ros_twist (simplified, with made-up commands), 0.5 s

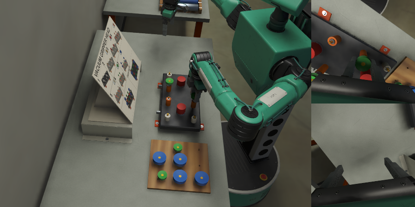R 402 -402 170, 0 0 -100, 61 79 0, 110. L 422 70 107, 0 1 -100, -1 100 1, 36. Base. Camera 945 1016 1151, -23 -65 -72, -96 28 5

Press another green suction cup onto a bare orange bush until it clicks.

right_twist: {linear: {x: -0.001, y: 0.001, z: 0.001}, angular: {x: 0.00, y: 0.00, z: 0.00}}
right_gripper: {position: 0.110}
left_twist: {linear: {x: -0.001, y: 0.000, z: -0.030}, angular: {x: 0.00, y: 0.00, z: 0.00}}
left_gripper: {position: 0.028}
cmd_vel: {linear: {x: 0.000, y: 0.000}, angular: {z: 0.000}}
